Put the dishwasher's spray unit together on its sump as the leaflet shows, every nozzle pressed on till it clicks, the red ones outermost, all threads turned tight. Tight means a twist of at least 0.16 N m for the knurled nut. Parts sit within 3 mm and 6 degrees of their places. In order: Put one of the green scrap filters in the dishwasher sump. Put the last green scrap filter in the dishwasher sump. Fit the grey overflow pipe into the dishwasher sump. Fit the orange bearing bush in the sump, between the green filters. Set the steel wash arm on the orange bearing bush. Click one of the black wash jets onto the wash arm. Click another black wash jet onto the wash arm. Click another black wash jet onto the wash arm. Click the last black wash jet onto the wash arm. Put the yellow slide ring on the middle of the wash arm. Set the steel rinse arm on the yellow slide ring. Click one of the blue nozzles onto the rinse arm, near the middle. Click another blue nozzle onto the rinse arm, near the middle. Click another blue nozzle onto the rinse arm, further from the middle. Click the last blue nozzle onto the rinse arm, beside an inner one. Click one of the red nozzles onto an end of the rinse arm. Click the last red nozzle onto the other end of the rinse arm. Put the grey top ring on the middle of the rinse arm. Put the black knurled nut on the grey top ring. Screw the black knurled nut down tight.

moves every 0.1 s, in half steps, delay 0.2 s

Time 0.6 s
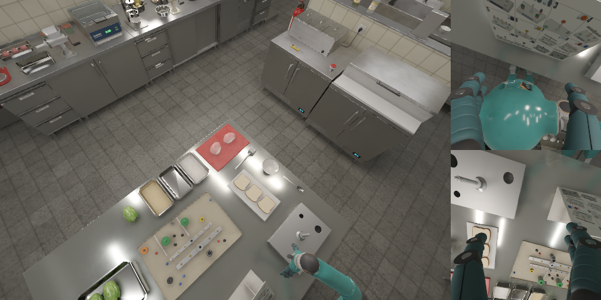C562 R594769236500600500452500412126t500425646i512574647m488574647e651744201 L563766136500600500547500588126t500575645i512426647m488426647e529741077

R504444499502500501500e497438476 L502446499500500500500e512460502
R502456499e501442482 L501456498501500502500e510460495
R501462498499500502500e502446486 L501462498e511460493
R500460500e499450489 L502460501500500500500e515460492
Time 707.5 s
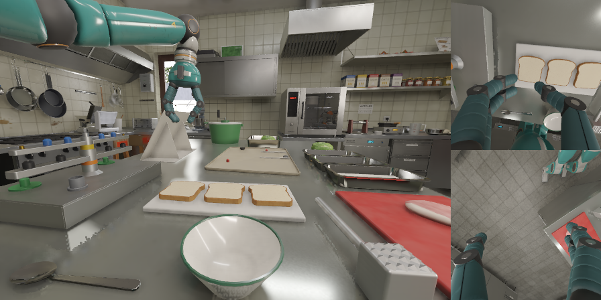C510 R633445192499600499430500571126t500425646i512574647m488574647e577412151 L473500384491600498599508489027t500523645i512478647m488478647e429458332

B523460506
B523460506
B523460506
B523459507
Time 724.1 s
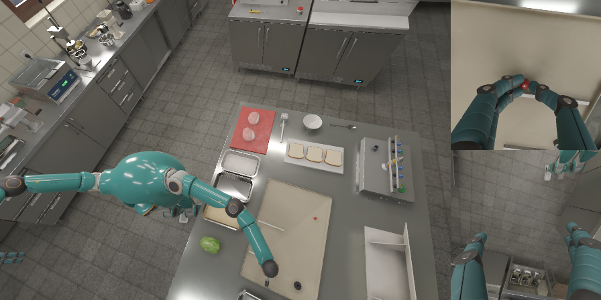C562 R236704240500600501600500500126t500425646i512574647m488574647e247671309 L524809228505600498405506531006t500513646i512489647m488490647e483736293

L499412501
L500398503
L499394501
L499394501
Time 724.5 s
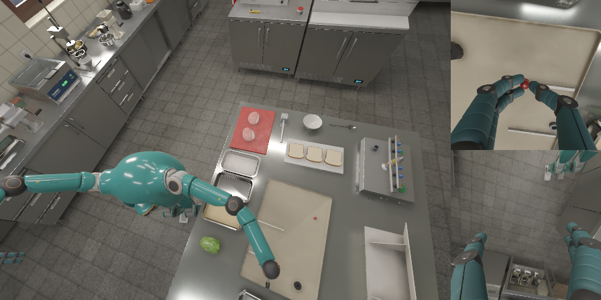C562 R236704240500600501600500500126t500425646i512574647m488574647e247671309 L524797228505600498405506531006t500513646i512489647m488490646e484730294

L499394501t500494498i500507498
L499394501m500503499
L497394503501502501500
L497420503t500493497i500507497m500504499
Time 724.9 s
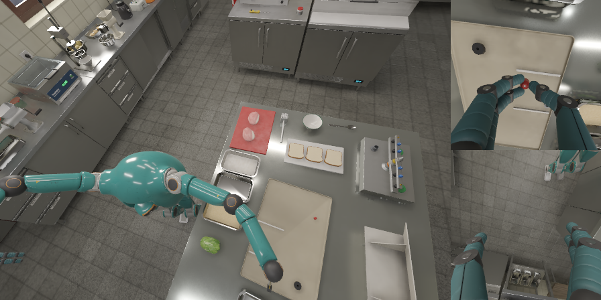C562 R236704240500600501600500500126t500425646i512574647m488574647e247671309 L524771229505600498405506531006t500513646i512489647m488491646e483721294

L499462501t500492497i500508497
hold
hold
hold
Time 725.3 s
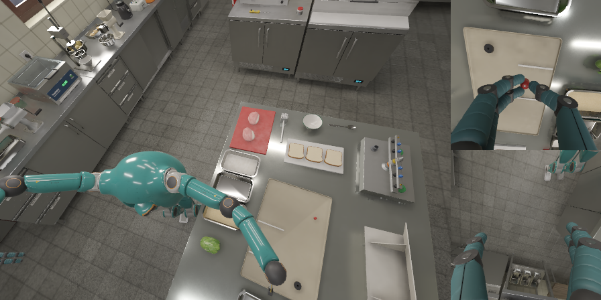C562 R236704240500600501600500500126t500425646i512574647m488574647e247671309 L523754229505600498405505532005t500513646i512490648m488491647e480715289

hold
hold
B497500499
B493501499
B489502498
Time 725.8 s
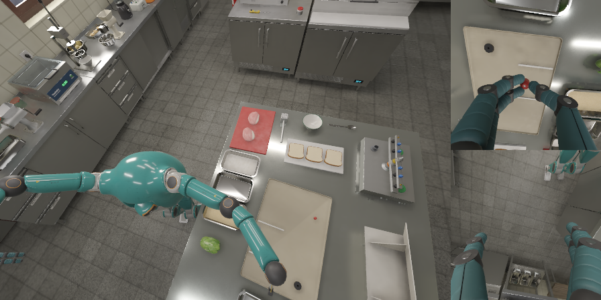C562 R236704240500600501600500500126t500425646i512574647m488574647e247671309 L523754229505600499405505532005t500513646i512490648m488490647e480716289

B485503497
B480503495
B476504494
B471505494
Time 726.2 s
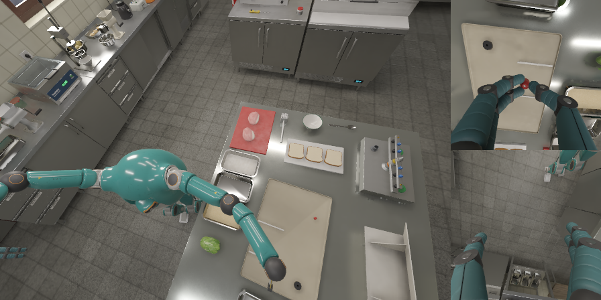C562 R236704246500600501600500499126t500425646i512574647m488574647e247671314 L523754233505600499406505533005t500513646i512490648m488490647e480716293

B467505493
B463506492
B459507491
L500500500 B456507490
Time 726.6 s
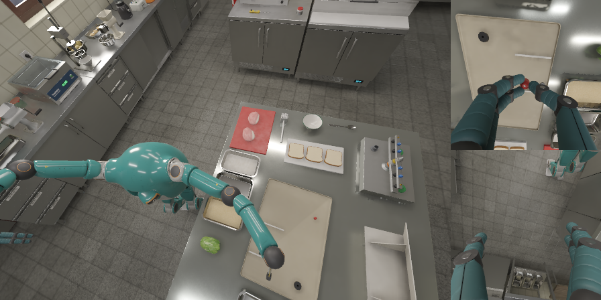C562 R236704262500600501600500497126t500425646i512574647m488574647e249671328 L523754242505600499406505534005t500513646i512490648m488490647e481716302

B452508489
B449509488
B445509488
B442510487
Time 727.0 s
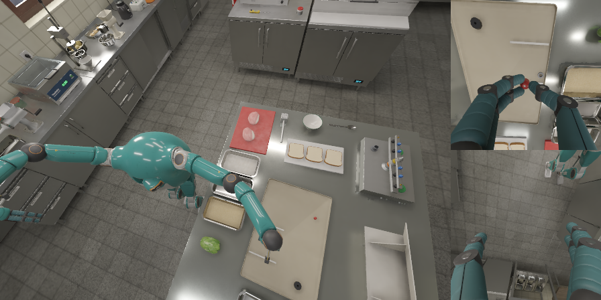C562 R237704285500600501600500494126t500425646i512574647m488574647e252671350 L524754257505600498407505537005t500513646i512490648m488490647e483716317

B440510487
B437511486
B434511486
B432512485
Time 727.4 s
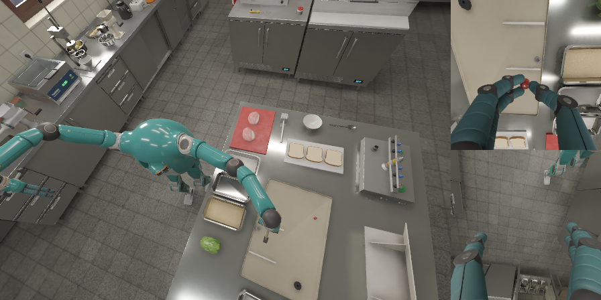C562 R240704315500600501599500490126t500425646i512574647m488574647e257671378 L525754275505600498409505541005t500513646i512490648m488490647e487716337

B431512485
B430512484
B428512484
B427513483
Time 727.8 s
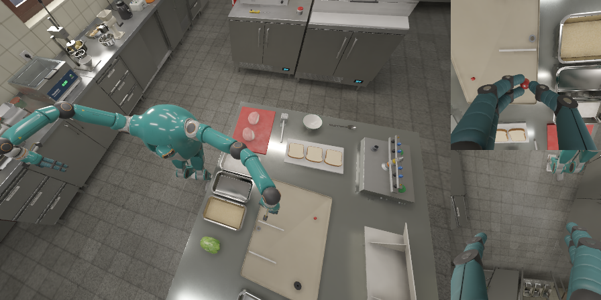C562 R244704345500600501599500486126t500425646i512574647m488574647e264671412 L527754295505600498411505544005t500513646i512490648m488490647e492716360

B426513483
B425513483
B426513484
B426513484
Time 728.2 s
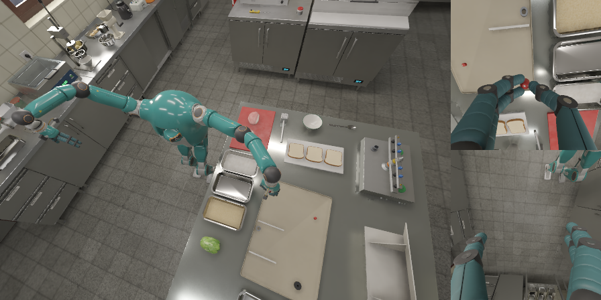C562 R251704387500600501598500480126t500425646i512574647m488574647e274671448 L531754320505600498413505550005t500513646i512490648m488490647e499716384

B426512484
B426512484
B427513484
B429513484
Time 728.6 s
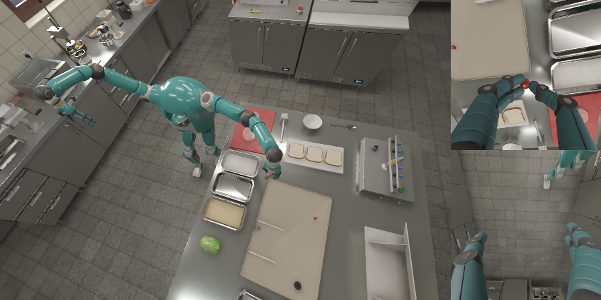C562 R260704424500600501597500476126t500425646i512574647m488574647e285671483 L536754343504600498416505554005t500513646i512490648m488490647e507716409

B431512484
B432511484
B433511485
B435511486
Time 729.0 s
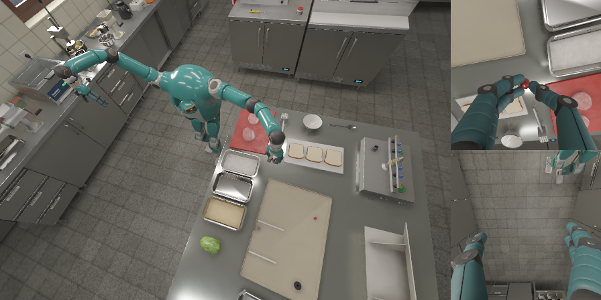C562 R270704459500600501596500471126t500425646i512574647m488574647e298671517 L542754365504600497418505558005t500513646i512490648m488490647e516716433

B438511487
B441510487
B444509487
B447509488
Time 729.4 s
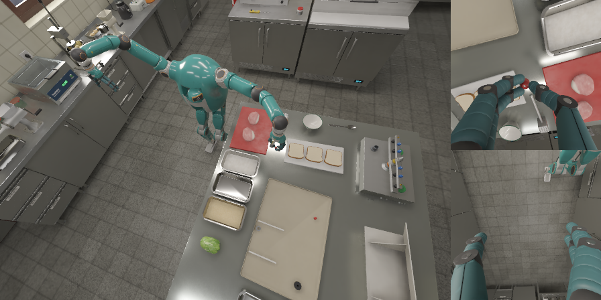C562 R280704490500600501594500467126t500425646i512574647m488574647e311671548 L548754385504600497421505561005t500513646i512490648m488490647e525716454

B451509489
B454508490
B457507491
B461506491
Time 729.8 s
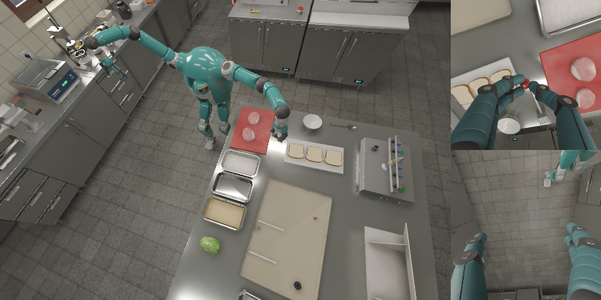C562 R289704515500600501593500464126t500425646i512574647m488574647e323671572 L553754400504600497423505564005t500513646i512490648m488490647e533716470

B465506492
B469505493
B474504494
B478503495
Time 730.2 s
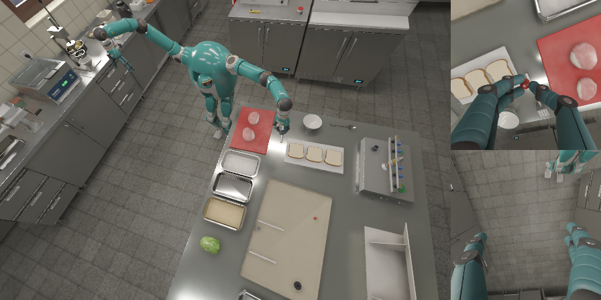C562 R296704531500600501592500462126t500425646i512574647m488574647e332671590 L557754411504600497425505566005t500513646i512490648m488490647e540716482

B482503496
B487502497
B492502498
B496501499
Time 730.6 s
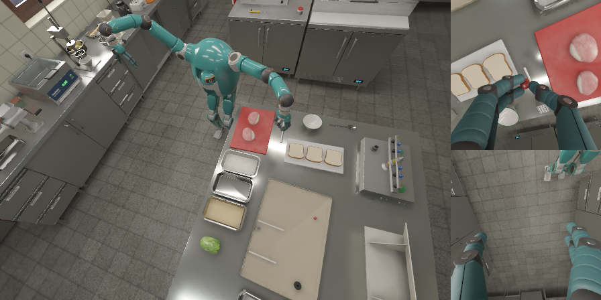C562 R301704543500600501592500460126t500425646i512574647m488574647e338671600 L560754418504600497426505567005t500513646i512490648m488490647e543716490

B497502500
B494505500
B488511500
B483517500
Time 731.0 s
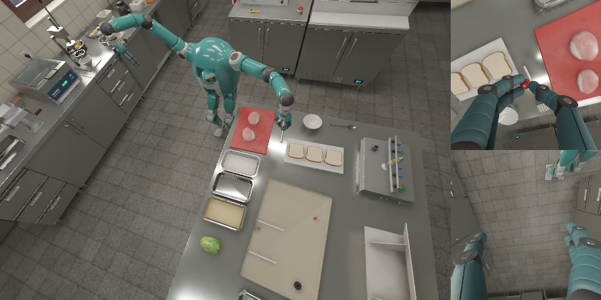C562 R302704544501600501592500460126t500425646i512574647m488574647e339671603 L561754419504600497426505567005t500513646i512490648m488490647e545716491

B478522500
B473526500
B469529500
B467532500
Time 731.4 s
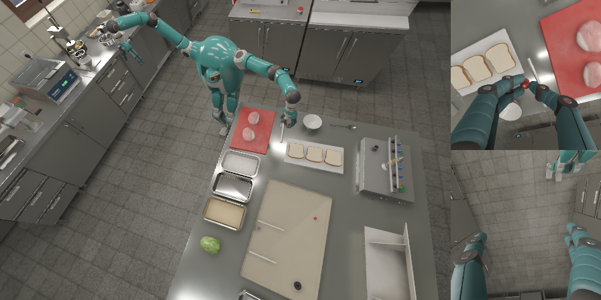C562 R312704548501600501592500460126t500425646i512574647m488574647e348671606 L571754423504600497426505567005t500513646i512490648m488490647e553715495

B464534500
B463536500
B462537500
B462536500
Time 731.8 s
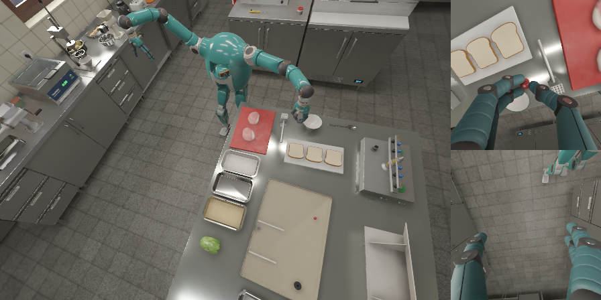C562 R331704556501600501592500460126t500425646i512574647m488574647e366671614 L590754431504600497426505567005t500513646i512490648m488490647e571716502

B463535500
Lt500494498i500509496m500505498 B465534500
B468532500
B471528500
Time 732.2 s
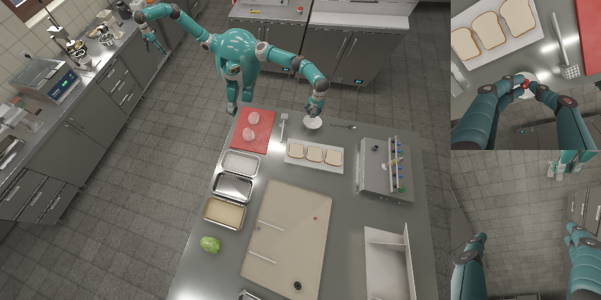C562 R352704565500600501592500460126t500425646i512574647m488574647e387671623 L611754440504600497426505567005t500513646i512490648m488490647e592716511

B475524500
B480520500
B485515500
B490509500
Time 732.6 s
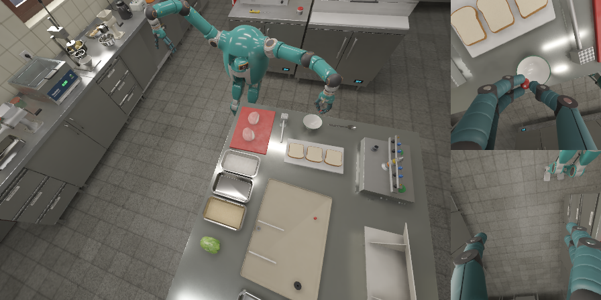C562 R367704571500600501592500460126t500425646i512574647m488574647e404671629 L626754445504600497426505567005t500513646i512491647m488491646e609716518

B495504500
B499502501
B501503501
B501505501
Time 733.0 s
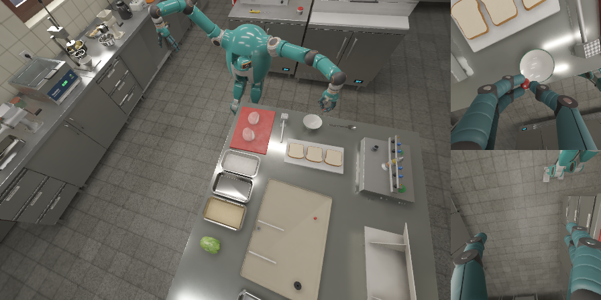C562 R373703573500600501592500460126t500425646i512574647m488574647e410671632 L632754448504600497426505567005t500513646i512491647m488491646e615716520

B500508500
B500511501
B500513501
B501515502
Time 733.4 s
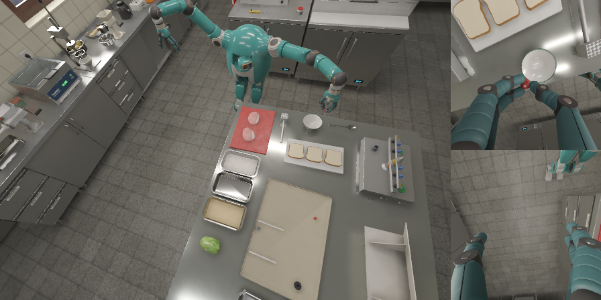C562 R375704572500600501592500460126t500425646i512574647m488574647e411671631 L634754447504600497426505567005t500513646i512491647m488491646e617716520

B501518502
B501520502
Lt500492497i500507497m500503499 B501522502
Lt500493497i500505498 B501524502
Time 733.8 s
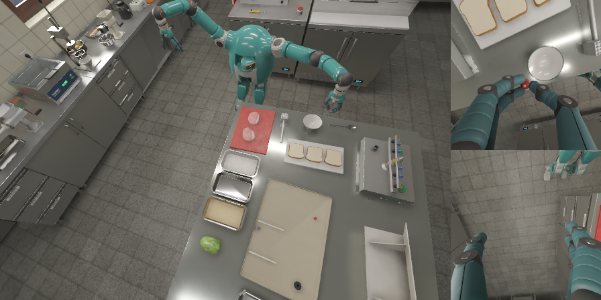C562 R381704568501600501592500461126t500425646i512574647m488574647e417671627 L641754444504600497425505566005t500513646i512491647m488491646e623716517

Lt500494497i500504498m500502499 B501526503
B502527503
Li500505498 B502529503
Lt500495498 B502531503
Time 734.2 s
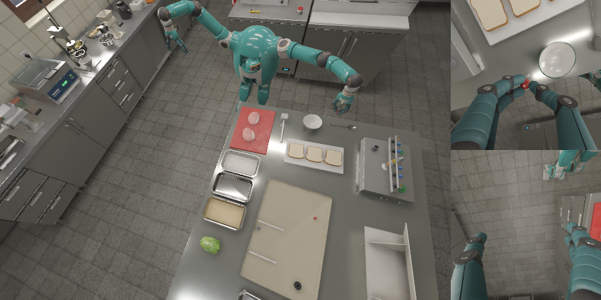C562 R390704563500600501592500461126t500425646i512574647m488574647e426671622 L650754441504600497425505566005t500513646i512491647m488491647e633716513

B501533504
B501534504
B502536504
B502537504
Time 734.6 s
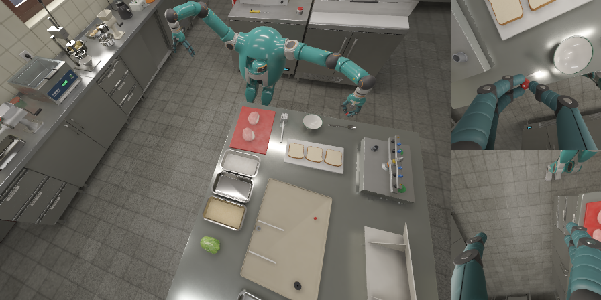C562 R404704554500600501593500462126t500425646i512574647m488574647e438671615 L666754436504600497424505565005t500513645i512490647m488490647e646716509

B502538504
B502538504
B502539504
B502539504
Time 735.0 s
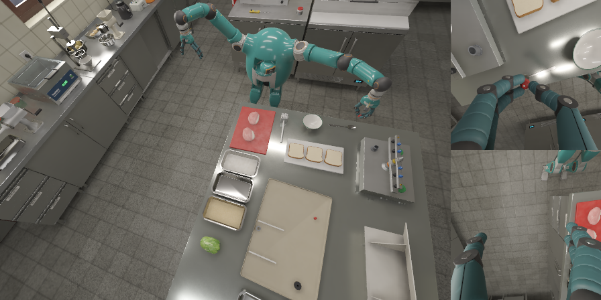C562 R419704546500600501593500463126t500425646i512574647m488574647e452671607 L683754430504600497423505564005t500513645i512490647m488490647e662716503

B502540504
B502540504
B502541504
B503541504
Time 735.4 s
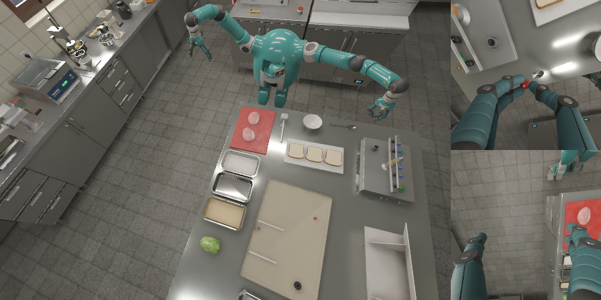C562 R433704538500600501593500464126t500425646i512574647m488574647e468671599 L698754426504600497423505563005t500513645i512490647m488490647e679716497

B503540504
B502539504
B502539504
B502539504
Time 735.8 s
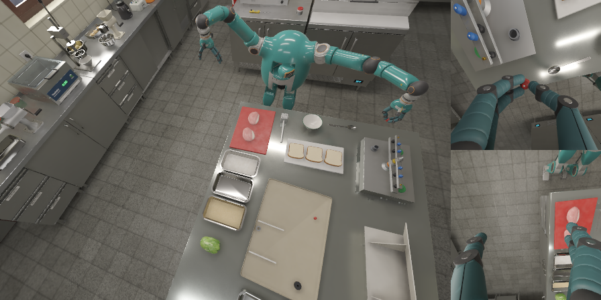C562 R452704528500600501594500466126t500425646i512574647m488574647e484671590 L719754419504600497422505562005t500513645i512490647m488490647e696716492

B502538504
B501537504
B502536504
B502534504
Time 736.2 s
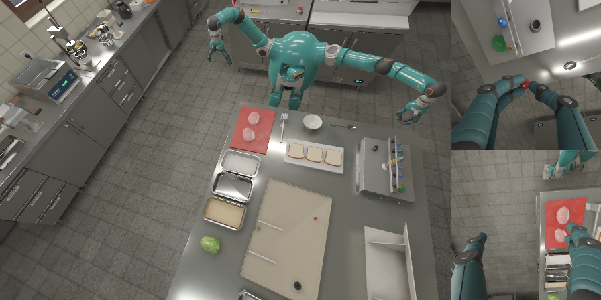C562 R468704520500600501594500467126t500425646i512574647m488574647e499671582 L736754414504600497421505561005t500513645i512490647m488490647e712716486

B502533504
B501532503
B501530503
B502528503
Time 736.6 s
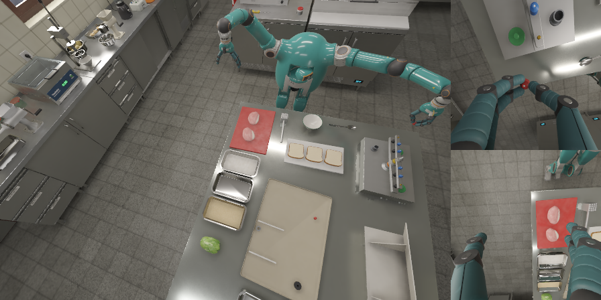C562 R483704513500600501595500468126t500425646i512574647m488574647e513671575 L751754410504600497420505560005t500513645i512490647m488490647e727716482

B502526503
B501524502
B501523502
B501521502
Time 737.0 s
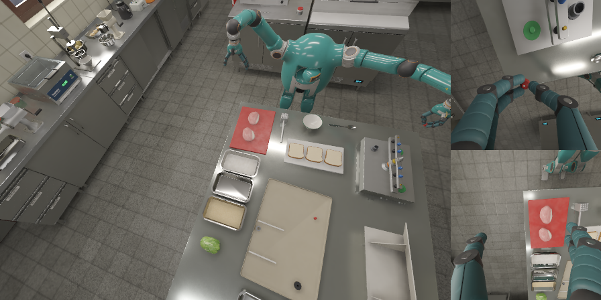C562 R494704507500600501595500469126t500425646i512574647m488574647e525671570 L764754407504600497420505560005t500513645i512490647m488490647e740716478

B501518502
Lt500496499i500506498m500504498 B501515502
B501513502
B501511501
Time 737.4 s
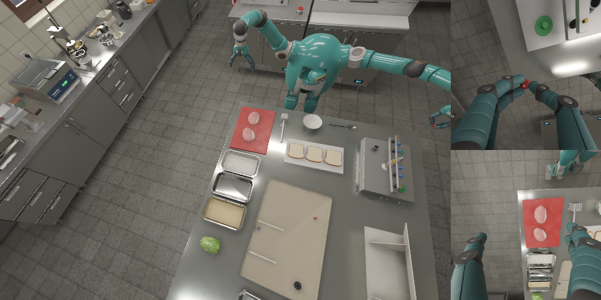C562 R503704503500600501595500469126t500425646i512574647m488574647e533671566 L773754405504600497420505559005t500513645i512490647m488490646e749716476

B500509501
B500507501
hold
B500501500
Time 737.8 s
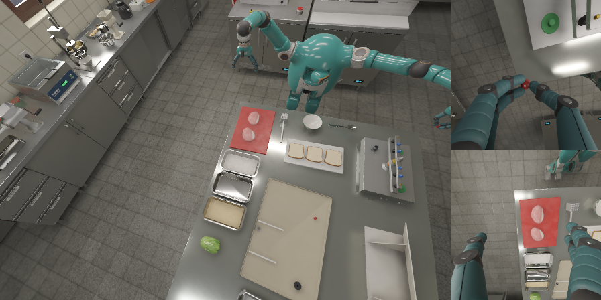C562 R507704501500600501595500470126t500425646i512574647m488574647e538671564 L777754404504600497419505559005t500514646i512491647m488491646e754716474

hold
hold
Lt500494498m500502500
hold
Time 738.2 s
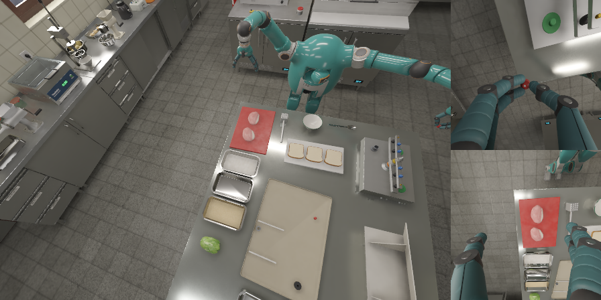C562 R507704501500600501595500470126t500425646i512574647m488574647e539671563 L778754404504600497419505559005t500514646i512491647m488491646e755716474

hold
hold
L488482498500498500500
L471466496500494500500
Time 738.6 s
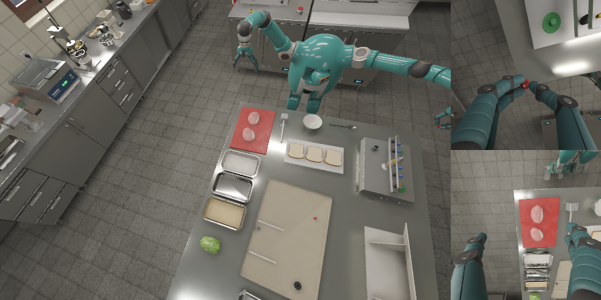C562 R508704501500600501595500470126t500425646i512574647m488574647e539671563 L778754404504600497419505559005t500513646i512491647m488491647e755716474

L443466493503488499500
L418478489504484497500
L405494484503484499500
L404506486503484499500
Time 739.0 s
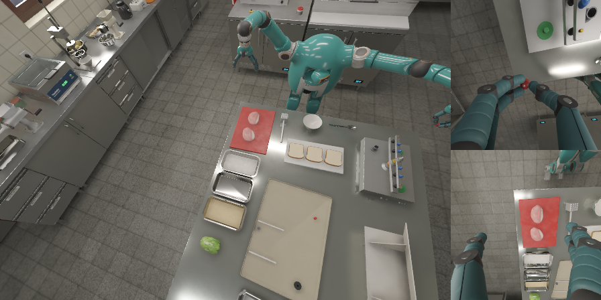C562 R508704501500600501595500470126t500425646i512574647m488574647e539671563 L769748402505600498416505554005t500513646i512491647m488491647e753714473

L405518487503484499500
L406526485503484499500
L414536487501482498500
L423542487501484498500
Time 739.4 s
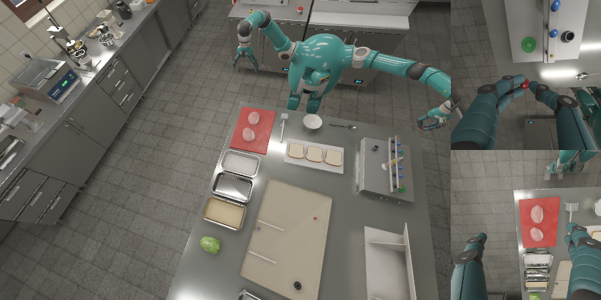C562 R508704501500600501595500470126t500425646i512574647m488574647e539671563 L748751399506600501410505543005t500513646i512491647m488491647e750715470

L447544493502488501500
L471540496502492501500
L489526499
hold
